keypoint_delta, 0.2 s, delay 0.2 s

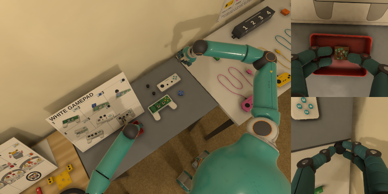R 148 901 610, -21 91 35, -51 -41 76, 13, tips 0 -16 146, 12 14 146, -12 14 146. L -163 982 196, -13 97 21, 85 0 53, 28, tips 0 24 130, 12 -21 131, -12 -21 131. Base. Camera 995, -8 92 38, 100 9 0

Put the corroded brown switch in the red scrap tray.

R500500500494495509506505490t500509497i500494498m500495498 L517453511503498505500499509t500500500i500500500m500500500 B500500500
